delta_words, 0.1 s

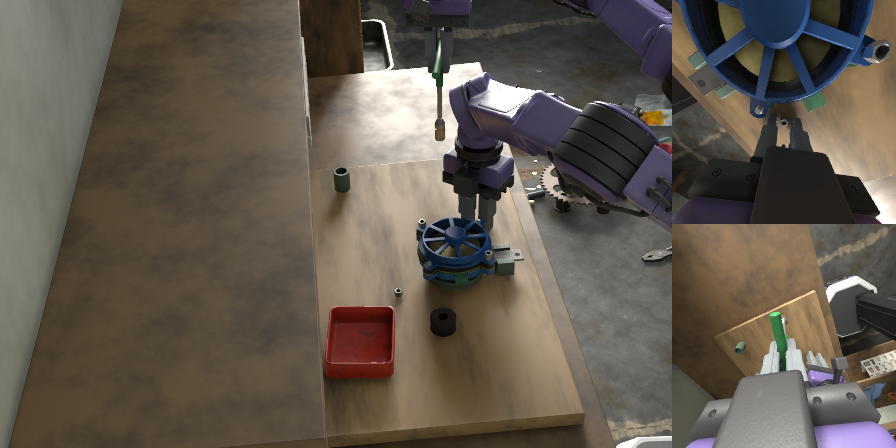R 106 767 1364, 0 100 0, 98 0 -18, 11. L 148 949 1188, 0 100 0, -81 0 59, 21. Base. Camera 982, -5 62 78, 100 7 0

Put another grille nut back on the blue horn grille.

R up 1 close 11 L up 1 close 21 B500500500
